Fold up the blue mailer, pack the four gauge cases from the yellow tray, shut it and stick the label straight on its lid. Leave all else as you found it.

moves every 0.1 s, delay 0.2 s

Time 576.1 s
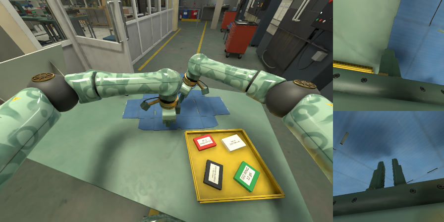C546 R514603372477596518444502417020e570549304 L499605325500600501496499600000e430545307 E500546

R490505517502510505500 L510505492
R496502505
hold
hold
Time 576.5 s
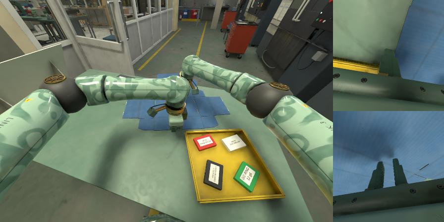C546 R509605380473593524432499427020e562551305 L503608322500600500496500600000e433546307 E500546

R500500500
hold
R500504500 L499504499
R500511501 L498512499
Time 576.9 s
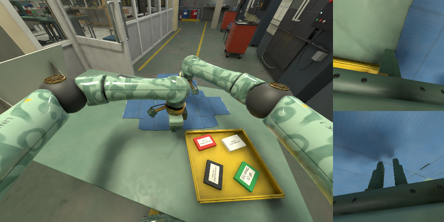C546 R509605380473593524432500426020e562551305 L503607322500600500496500600000e433546307 E500546

R499514502 L497515499
R500511501 L498511500
R500506500 L500506499
R500504499 L500504499
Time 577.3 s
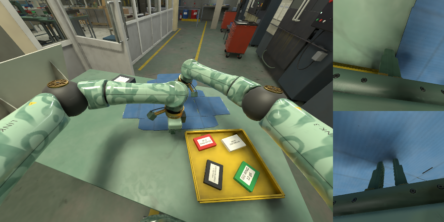C546 R509610381473593524432499426020e560553305 L502613321500600500496500600000e433550306 E500546

L500503500
hold
hold
R500507499 L500503504
R500509499 L500502509
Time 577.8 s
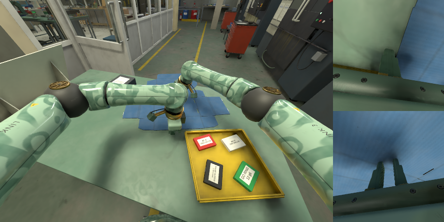C546 R509610381473593525432500426020e560554305 L503613322500600501496499600000e433550307 E500546

R500510499 L499502512
L499502510
L500501507
L500500506
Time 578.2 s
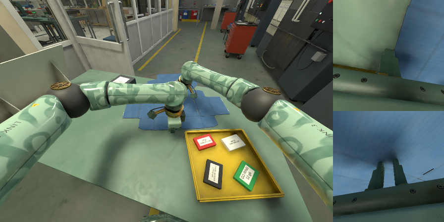C546 R509610382473593525432500427020e560554306 L502613325500600500496500600000e434550307 E500546

L500498506503500500500
L500496506505500500500
L500492505506500500500
L500489506508500500500
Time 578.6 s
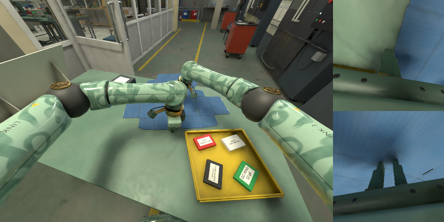C546 R509610382473593525432500427020e560554306 L502613325499600502496498600000e433550307 E500546

L500488507509500500500
L500488508509500500500
L500491507506500500500
hold
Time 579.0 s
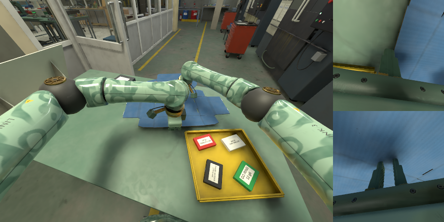C546 R509610382473593525432500427020e560554306 L502608326499599513496487599000e432546307 E500546

L500498505502500500500
hold
L500500504501500500500
L501503499497500500500
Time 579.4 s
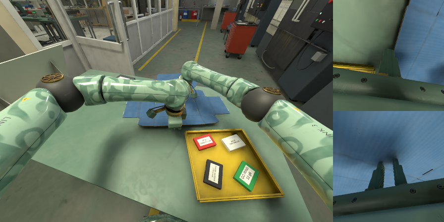C546 R509610382473593525432500427020e560554306 L502607326499599515496485599000e432545307 E500546

L501507494492500500500
L501513493490500499500
L501517496491500499500
L500511502
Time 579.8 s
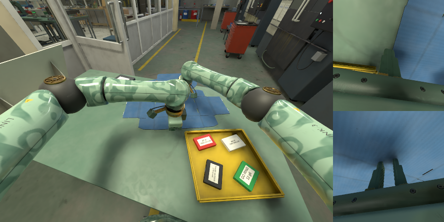C546 R509610381473593525432500427020e560554305 L503610324499600507496493600000e433546307 E500546

L500504505
L500502507500500500500
L500502508
L500501507
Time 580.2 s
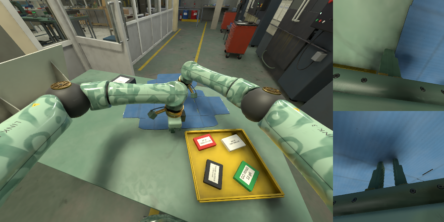C546 R509610382473593525432500427020e560554306 L503613325500600500496500600000e434550307 E500546

L500500506
L500498506505500500500
L500496506509500500500
L500494507514500500500
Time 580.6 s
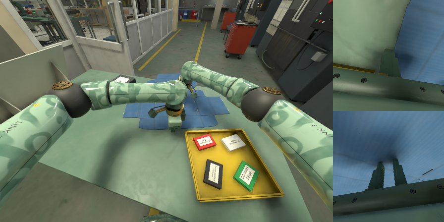C546 R509610382473593525432500427019e560554306 L503613326499600501496499600000e434550307 E500546

L499492508518500501500
L499491508519500501500
L500491510520500501500
L499491511520500501500
